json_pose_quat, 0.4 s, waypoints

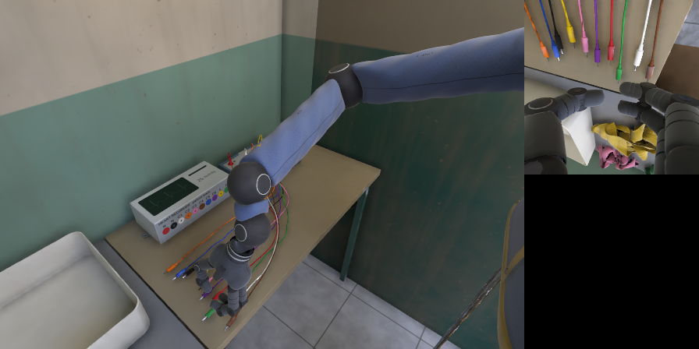R 665 207 86, 32 29 -90, -95 8 -31, 19, tips 0 -21 159, 15 20 160, -15 20 160. Base. Camera 309 452 778, 48 -64 -60, -81 -59 -2
{"arm": {"position": [0.665, 0.207, 0.086], "rotation": [0.221, -0.677, 0.702, -0.009], "gripper": 0.019, "thumb": [0.000, -0.021, 0.159], "index": [0.015, 0.020, 0.160], "middle": [-0.015, 0.020, 0.160]}, "base": [0.000, 0.000, 0.000]}

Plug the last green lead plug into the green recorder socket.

{"arm": {"position": [0.670, 0.212, 0.061], "rotation": [0.144, -0.678, 0.721, 0.008], "thumb": [0.000, -0.022, 0.159]}}
